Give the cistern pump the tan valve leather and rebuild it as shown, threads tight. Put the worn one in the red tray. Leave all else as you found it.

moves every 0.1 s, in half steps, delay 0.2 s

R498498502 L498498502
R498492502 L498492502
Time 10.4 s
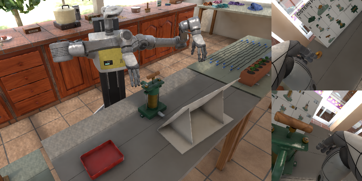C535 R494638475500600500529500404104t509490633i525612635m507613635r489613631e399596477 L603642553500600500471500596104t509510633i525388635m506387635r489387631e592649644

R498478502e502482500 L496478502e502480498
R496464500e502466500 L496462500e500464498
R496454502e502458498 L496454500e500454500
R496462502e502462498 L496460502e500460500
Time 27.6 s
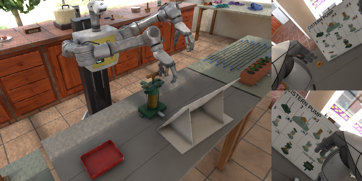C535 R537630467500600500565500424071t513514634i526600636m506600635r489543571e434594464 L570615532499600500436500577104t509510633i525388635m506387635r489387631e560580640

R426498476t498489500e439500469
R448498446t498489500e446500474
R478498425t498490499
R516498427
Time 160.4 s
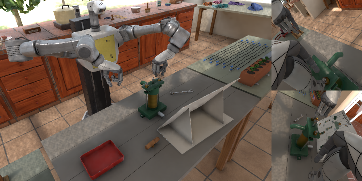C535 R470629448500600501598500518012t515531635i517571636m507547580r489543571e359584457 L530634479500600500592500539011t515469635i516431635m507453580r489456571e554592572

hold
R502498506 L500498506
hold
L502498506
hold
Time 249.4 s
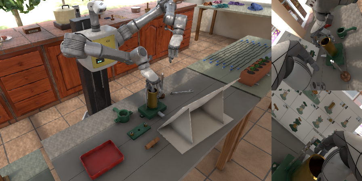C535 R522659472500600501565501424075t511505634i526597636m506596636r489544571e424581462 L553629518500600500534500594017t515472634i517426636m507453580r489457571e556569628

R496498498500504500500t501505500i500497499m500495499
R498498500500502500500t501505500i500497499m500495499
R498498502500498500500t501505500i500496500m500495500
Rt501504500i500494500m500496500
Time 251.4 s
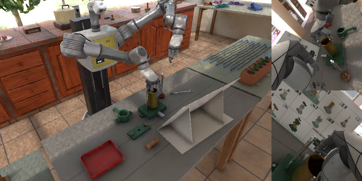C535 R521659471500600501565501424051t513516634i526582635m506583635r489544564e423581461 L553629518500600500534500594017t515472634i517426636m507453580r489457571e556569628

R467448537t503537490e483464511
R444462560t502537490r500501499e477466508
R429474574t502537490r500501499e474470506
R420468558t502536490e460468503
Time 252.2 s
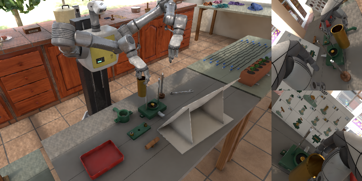C535 R504645486501600500565499424051t513516634i526582635m506583636r489546560e411569463 L553629518500600500534500594017t515472634i517426636m507453580r489457571e556569628

R449466408t502537490e416510482
R446500404t502537490e422526478
R446524404t502537490m500482494e428538477
R444540404t502537490e434544479
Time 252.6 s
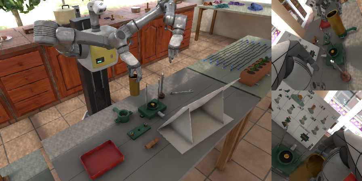C535 R493635471500600501565500424051t513516634i526582635m506583636r489546560e392567461 L553629518500600500534500594017t515472634i517426636m507453580r489457571e556569628

R447540406t501537490e438542483
R447538406t501537490e443538486
R447538406t501537490e447536490
R449544410t501537490e453540490
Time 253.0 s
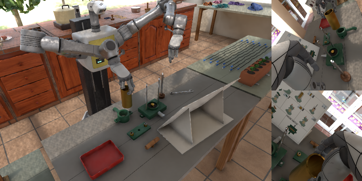C535 R482643451500600501565501424051t513516634i526582635m507583635r489546560e377575457 L553629518500600500534500594017t515472634i517426636m507453580r489457571e556569628

R451554415t501537490e463540491
R459566431t501537490e475538490
R470570448t501537490e489538489
R482558471t501537490e499532488
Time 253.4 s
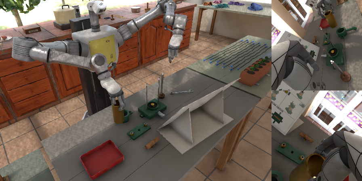C535 R471653432500600501565501424051t513516634i526582635m507583635r489546560e366583455 L553629518500600500534500594017t515472634i517426636m507453580r489457571e556569628

R493538492t501537490e505522492
R500514504t501537490e508508495
Rt501537490
Rt501537490
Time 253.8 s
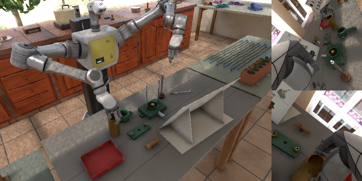C535 R467666424500600501565501424051t513516634i526582635m507583635r489546560e364589453 L553629517500600500534500594017t515472634i517426636m507453580r489457571e556569628

Rt501537490
Rt501537490
Rt501537490
R498492504t501537490
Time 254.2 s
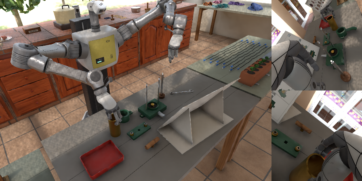C535 R467667424500600500565500424051t513516634i526582635m507582635r489546560e365590453 L553629518500600500534500594017t515472634i517426636m507453580r489457571e556569628

Rt500537490
Rt500537490
Rt500537490
Rt500537490
Rt500537490
R498496502t500519497i499490499m500491498
R498496502498498500500t500500501i500499500m500499500
Rt500499500i500501500m500501500
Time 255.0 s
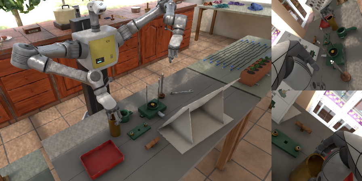C535 R467667425500600500565500424051t513516634i526582635m507583635r489546560e365590453 L553629518500600500534500594017t515472634i517426636m507453580r489457571e556569628

R498496502500500500500
R498488502t500501500i500501500m500501500
R498472502t500500499i500501500m500501500
R498460502t499496500i500505500m500505500r500500501
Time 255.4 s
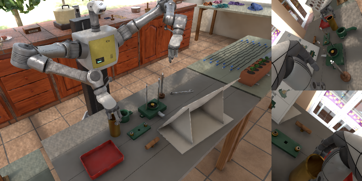C535 R467667425500600500565500424055t512513634i526584636m507584636r489546560e365590453 L553629518500600500534500594017t515472634i517426636m507453580r489457571e556569628

R498458502t499494499i500508499m500507499r500498505
R500468502t499493500i500510500m500510500r500497507
R500484502t499494500i500508500m500508500r500497507
Rt500497500r500499506
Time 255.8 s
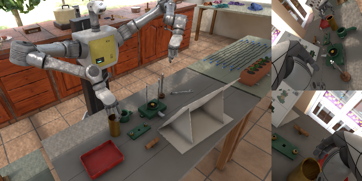C535 R467659425500600500565500424066t512509634i526590635m507590635r489545563e363587455 L553629518500600500534500594017t515472634i517426636m507453580r489457571e556569628

Rr500500504
hold
Rr500500501
R500496506t500503500i500499500m500498500r500500501
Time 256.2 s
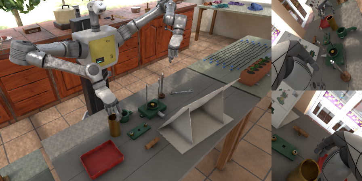C535 R467659425500600500565500424076t511505634i526596636m507597636r489543570e363586455 L553629518500600500534500594017t515472634i517426636m507453580r489457571e556569628

R510484521t501506500i500495500m500495500
R519472541t501509501i500492500m500491500
R533464566498500502500t502511501i500490500m500490500e536474501
R545462585t502511500i500489500m500489500e552468502
R551460594496500502500t502509500i500489500m500489500e564466503
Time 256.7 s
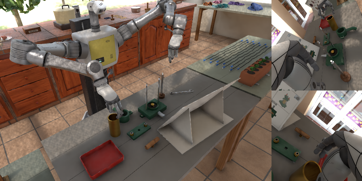C535 R469656428500600500565500424066t512510634i526592636m507592636r489543571e365585455 L553629518500600500534500594017t515472634i517426636m507453580r489457571e556569628

R550462596498500504500t501508500i500489500m500489500e569468505
R550462596498500504500t501509500i500494500m500494500e573464508
R550462596t501503500i500494500m500495500e577462514
R550460596498500502500t501504500
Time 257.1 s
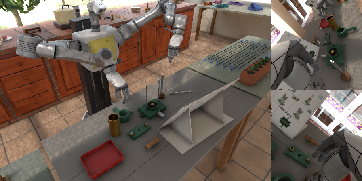C535 R479648446498600498565500424040t514522634i526578636m507578636r489543571e376578456 L553629518500600500534500594017t515472634i517426636m507453580r489457571e556569628

R548464597498500504500t500503499m500497499
R547476595498500504500t501511498i499494499m500494498r500500498
R547494589498500502500t500501500i499500500m500499500r500500501e588476527
R540532575498500502500i500501500r500500501e586498517
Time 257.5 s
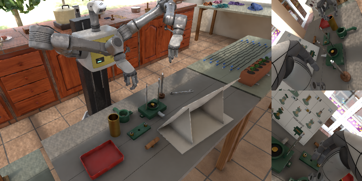C535 R490641466496600497565500424029t515528634i526572636m507573635r489543571e391570459 L553629518500600500534500594017t515472634i517426636m507453580r489457571e556569628

R531572560m500503501r500500501e585524506
R522596546e578546496
R519602539500500500500
R519602533
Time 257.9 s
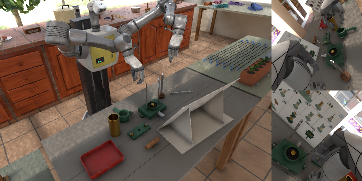C535 R499647482494600495564500423026t515530634i526572635m507572635r489543572e409569463 L553629518500600500534500594017t515472634i517426636m507453580r489457571e556569628

R526596522498498500500
R538578495e552560498
R552556466e538548499
R558530443e522534498
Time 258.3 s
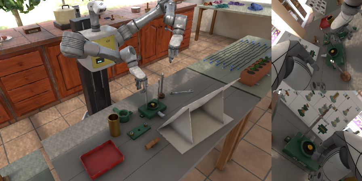C535 R504668488493600495565500424027t515529634i526572635m507572635r489543571e424581462 L553629518500600500534500594017t515472634i517426636m507453580r489457571e556569628

R557512433e514526497
R549504438e510522497
R538500449e510518499
R522498468
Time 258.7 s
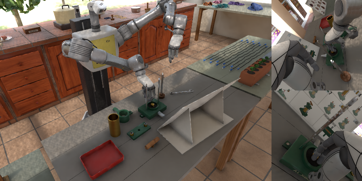C535 R516676479493600494565501424028t515529634i526572635m507572635r489543571e430588462 L553629518500600500534500594017t515472634i517426636m507453580r489457571e556569628

hold
hold
hold
hold
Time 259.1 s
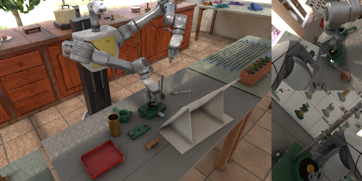C535 R521677472493600494565500424028t515529634i526572635m507572635r489543571e431590462 L553629518500600500534500594017t515472634i517426636m507453580r489457571e556569628

hold
R496500498
hold
hold
hold
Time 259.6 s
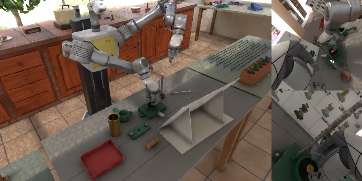C535 R521677471494600494565500424028t515529634i526572635m507572635r489543571e431590462 L553629518500600500534500594017t515472634i517426636m507453580r489457571e556569628

R498510500
R500520500
R500526502500502500500
R500520502
R498512500
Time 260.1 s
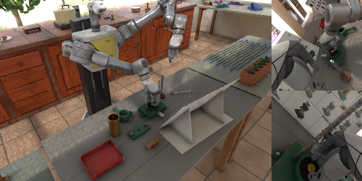C535 R521679471493600494565500424028t515529634i526572635m507572635r489543571e431592461 L553629518500600500534500594017t515472634i517426636m507453580r489457571e556569628

hold
hold
hold
Rt500503500i500500501m500499500
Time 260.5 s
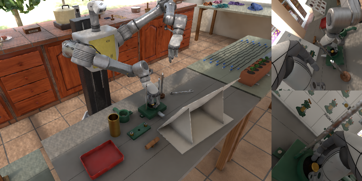C535 R521682472494600494564500423026t515529634i525570635m507572635r489543571e432595461 L553629518500600500534500594017t515472634i517426636m507453580r489457571e556569628

R498500500502498500500t501506500i500497500m500496500
R498500500502500500500i500496500
R496498500500502500500t501505500i500495500m500496501
Rt500499500i500496500m500496500
R498498500500498500500t500499500i500495500m500495500
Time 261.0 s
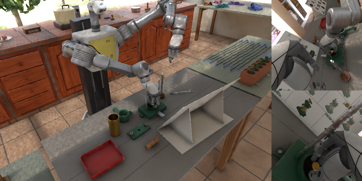C535 R521682472493600495565500424019t516533634i525568635m507568635r489543571e432595461 L553629518500600500534500594017t515472634i517426636m507453580r489457571e556569628

R498498500500500500500t500504499i500498499m500499499
R498498498500502500500t501512497i500498499m500498499r500500498
Rt502518495i499497498m500497498r500500497
Rt502516495i499494498m500494497r500500497
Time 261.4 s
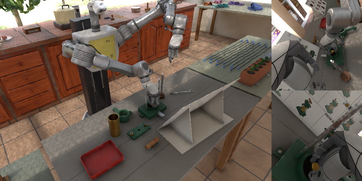C535 R521682472493600495564500423017t515531635i526564636m507565636r489543571e432595461 L553629518500600500534500594017t515472634i517426636m507453580r489457571e556569628

R498494500t501515495r500500497
R498490500t501514496i499493498r500500497
R498476500t501514496r500500497
R494464504t501514496m499493497r500500497e494474504
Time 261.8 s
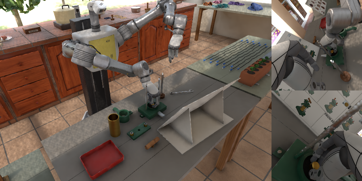C535 R521682472493600495564500423014t516535634i526565635m507566635r489543568e432595461 L553629518500600500534500594017t515472634i517426636m507453580r489457571e556569628

R476462524t501514496r500501497e488470503
R456468548t501514496r500501497e484470501
R437478569t501514496r500501497e484474501
R426478576t501514496r500501498e484470503
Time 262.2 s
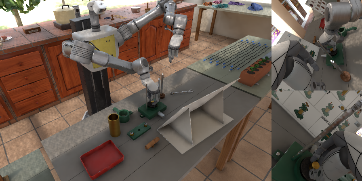C535 R520676473493600495564500423014t516535634i526565635m506566635r489544564e431590462 L553629518500600500534500594017t515472634i517426636m507453580r489457571e556569628

R428458552t501513496
R437430515t501513496r500502499
R452410478t501514496
R464402455500502502500t501514496e426442500
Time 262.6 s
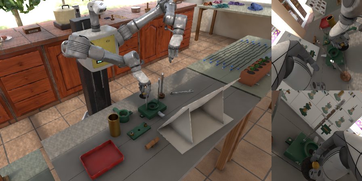C535 R507671486494600494564499423014t516535634i526565635m506566635r489545561e426583462 L553629518500600500534500594017t515472634i517426636m507453580r489457571e556569628

R471402440500504502500t501514496e424448502
R469412432t501513496e424462500
R462450417500504502500t501513496e423488488
R456486401500504500500t501513496e426512478
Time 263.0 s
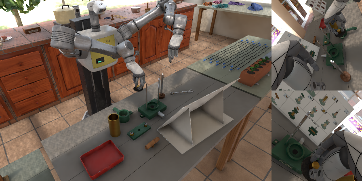C535 R499652479494600494563500422014t516536634i526565635m506566635r489547560e410572462 L553629518500600500534500594017t515472634i517426636m507453580r489457571e556569628

R452510393500504500500t501513496e430528473
R452516391500504500500t501513496e434530477
R452516393500506500500t501513496e438528483
R452514395t501513496e445528486
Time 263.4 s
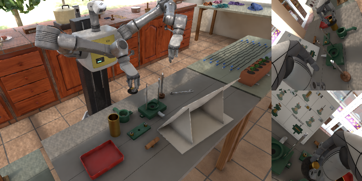C535 R491646460493600495561500421014t516535634i526565635m506566635r489547560e394572458 L553629518500600500534500594017t515472634i517426636m507453580r489457571e556569628

R452512395498504500500t501513496m500494498e449528488
R452514393498504500500t501513496e455526489
R454516393500506498500t501513496e461526491
R454516395t501513496e467524492
